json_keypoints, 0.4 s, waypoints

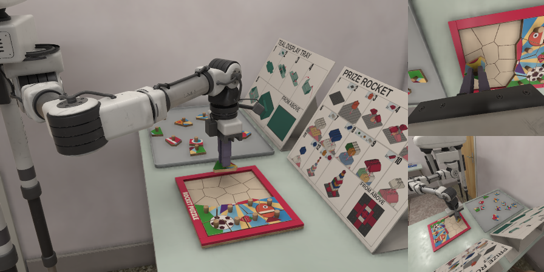R 681 -146 72, 0 1 -100, 16 -99 0, 11. Base. Camera 472 -994 526, 17 90 -41, 98 -19 -2
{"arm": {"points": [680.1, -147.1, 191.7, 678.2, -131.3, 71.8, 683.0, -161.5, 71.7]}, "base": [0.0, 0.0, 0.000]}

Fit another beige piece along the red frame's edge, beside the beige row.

{"arm": {"points": [626.9, -222.4, 181.0, 628.7, -212.4, 61.1, 625.7, -232.1, 61.0]}, "base": [0.0, -0.1, 0.000]}
